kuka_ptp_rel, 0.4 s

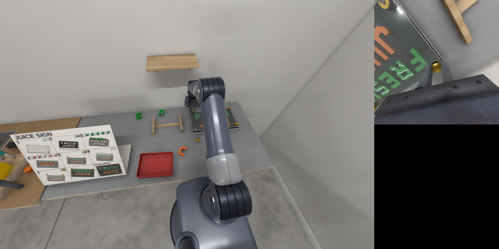R joints -1 67 50 0 63 21, 672 10 57, 1 0 -100, 35 94 0, 24. Torso joints 590. Base. Head -8 52. Camera 16 143 749, 61 -9 -79, -14 -99 0

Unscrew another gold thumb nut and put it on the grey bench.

PTP_REL {A1 0.04, A2 -0.04, A3 0.06, A4 0.17, A5 -0.06, A6 -48.11}
GRIP(14.6)
